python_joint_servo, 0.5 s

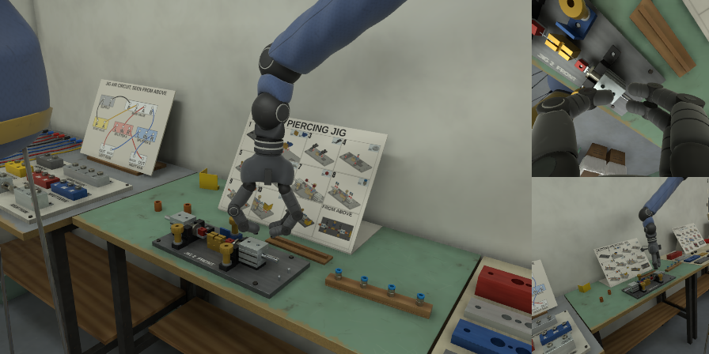R joints 93 58 -131 121 -57 -14 -140, 507 -378 86, -8 0 -100, 30 -95 -3, 19, tips 0 -22 158, 15 20 160, -15 20 160. Torso joints 890. Base. Camera -317 -604 521, 91 25 -34, 27 -96 2
arm.servo_j([1.624, 1.014, -2.293, 2.115, -1.001, -0.242, -2.438])
arm.gripper.move(0.019)
arm.move_thumb(0.000, -0.022, 0.158)
arm.move_index(0.015, 0.020, 0.160)
arm.move_middle(-0.015, 0.020, 0.160)
torso.move(0.890)
base.move(0.000, 0.000, 0.000)

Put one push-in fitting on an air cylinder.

arm.servo_j([1.683, 1.327, -2.328, 2.072, -0.988, -0.230, -2.213])
arm.move_middle(-0.015, 0.019, 0.160)
torso.move(0.885)
